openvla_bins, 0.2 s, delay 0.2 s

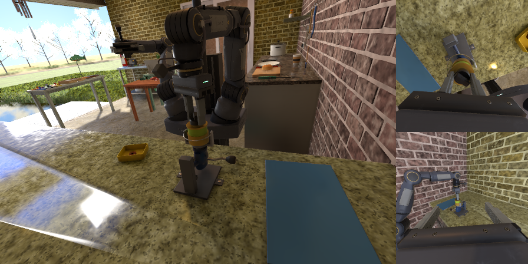R -307 -370 799, 48 42 -77, -88 26 -40, 110. L -5 -38 504, 11 89 45, -62 -28 73, 37. Base. Camera 385, -11 -89 -45

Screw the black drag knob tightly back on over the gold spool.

128 128 128 128 128 128 255 128 128 128 138 208 168 64 128 128 128
